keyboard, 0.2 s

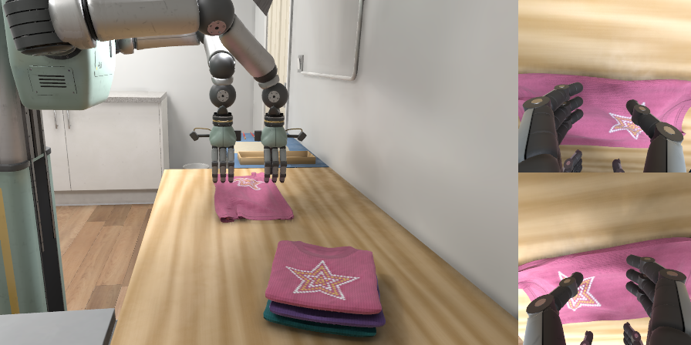R 50 326 1176, 1 100 1, 9 1 -100, 64, tips 0 -42 145, 23 40 147, 0 40 146, -23 40 147. L -101 327 1166, 0 100 0, -10 0 100, 65, tips 0 42 145, 23 -40 146, 0 -40 146, -23 -40 146. Base. Camera 398, 1 27 96, 100 -3 0

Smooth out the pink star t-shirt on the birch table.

R> w3 q2 L> a2 s3 q2
